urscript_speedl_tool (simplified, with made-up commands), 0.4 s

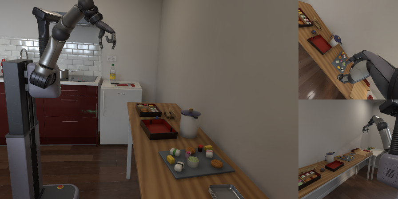R -198 13 1029, 0 100 0, 97 0 25, 25, tips 13 13 105, 13 64 105, 5 37 62, -9 34 56. Base. Camera 557, 2 25 97, 100 -7 0

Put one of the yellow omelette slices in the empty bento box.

speedl(in_tool([-0.019, 0.034, 0.234, 0.02, 0.01, -0.13]), a=5)
rq_move(223)
set_thumb([0.002, 0.029, -0.006])
set_index([0.003, -0.030, -0.006])
set_middle([0.001, 0.001, -0.006])
set_ring([0.000, 0.000, -0.004])
set_base([0.000, 0.000, 0.000])
